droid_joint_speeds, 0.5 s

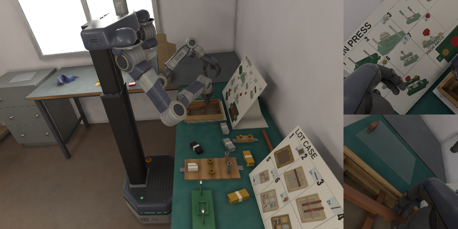R joints 29 41 -89 86 57 -49 -39, 422 61 60, 17 5 -98, 5 100 6, 9, tips 14 33 124, 24 57 126, 6 58 125, -10 42 56, -22 42 51. L joints -41 18 53 116 5 -92 -29, 462 188 182, 4 -1 -100, -96 26 -4, 47, tips 15 -16 124, 24 -78 125, 7 -78 126, -10 -40 66, -22 -39 59. Torso joints 661. Base. Camera 338 -1096 782, -10 82 -56, 99 5 -12

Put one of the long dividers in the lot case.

[-0.03, -0.04, 0.01, -0.14, 0.11, 0.04, -0.12, 1.00, -0.002, -0.001, 0.001, -0.001, -0.003, -0.001, 0.000, -0.002, -0.001, -0.002, 0.003, -0.003, 0.000, 0.000, 0.000, 0.00, 0.00, 0.00, 0.00, 0.00, 0.00, 0.00, 0.51, 0.000, 0.000, 0.000, 0.000, 0.000, 0.000, 0.000, 0.000, 0.000, 0.000, 0.000, 0.000, 0.000, 0.000, 0.000, 0.000, 0.000, 0.000, 0.000]
